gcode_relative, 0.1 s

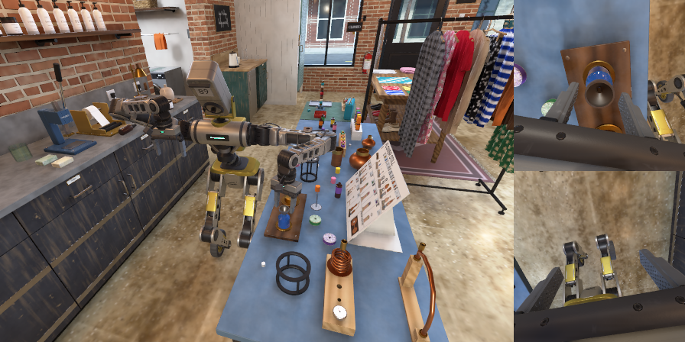R 315 -134 281, 0 0 -100, 0 -100 0, 110. L 388 368 117, 7 -3 -100, -40 -92 0, 58. Base. Camera 1159 463 751, -83 -22 -51, -23 97 -4

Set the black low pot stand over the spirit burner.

T2 G91 G1 X10.5 Y3.0 Z9.5 A-0.2 B-0.2 C-2.0 S58.1
